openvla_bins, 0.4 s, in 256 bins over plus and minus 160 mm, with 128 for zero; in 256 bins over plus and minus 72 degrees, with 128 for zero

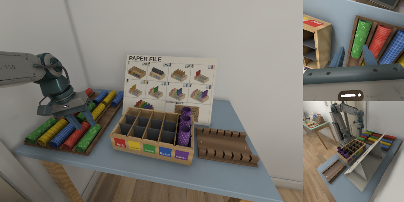R -243 86 502, 23 78 59, -97 26 3, 44. Camera 427, -1 -84 -54

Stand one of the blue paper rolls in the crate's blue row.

59 145 122 154 137 153 101
